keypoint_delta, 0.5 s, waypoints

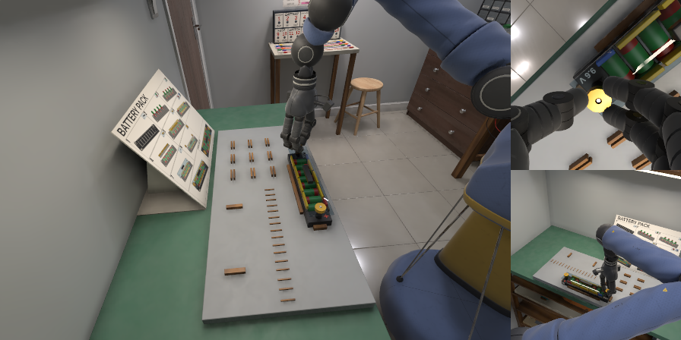R 115 420 627, -1 100 0, -66 0 -75, 13, tips 0 -19 176, 15 16 178, -15 18 178. Base. Camera 1332, -3 64 77, 100 5 0

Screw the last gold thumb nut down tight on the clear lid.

R500501497498500479502500524t500504499i500498499m500495499 B500500500
